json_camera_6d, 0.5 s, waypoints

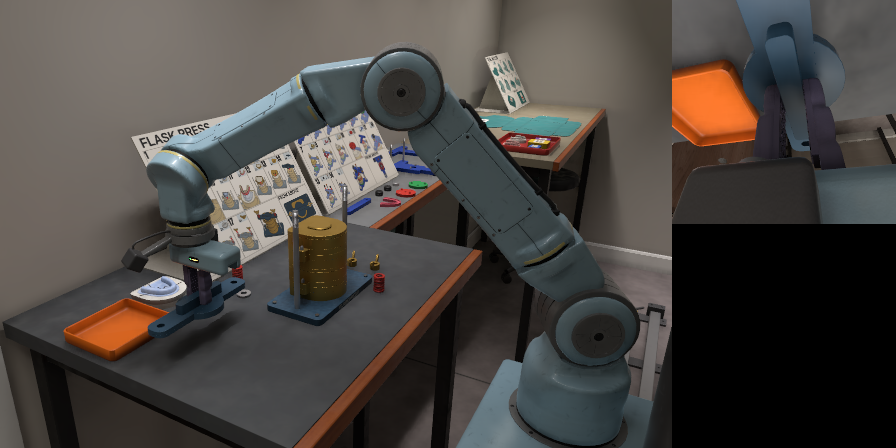R -214 105 874, 0 94 35, 86 18 -47, 14. Camera 483, 0 -94 -35
{"arm": {"position": [-0.214, 0.105, 0.874], "rotation": [0.504, -0.303, 0.809, 0.864, 0.177, -0.471], "gripper": 0.014}}

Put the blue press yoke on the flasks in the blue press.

{"arm": {"position": [-0.113, -0.062, 0.907], "rotation": [0.505, -0.302, 0.809, 0.863, 0.178, -0.472], "gripper": 0.000}}
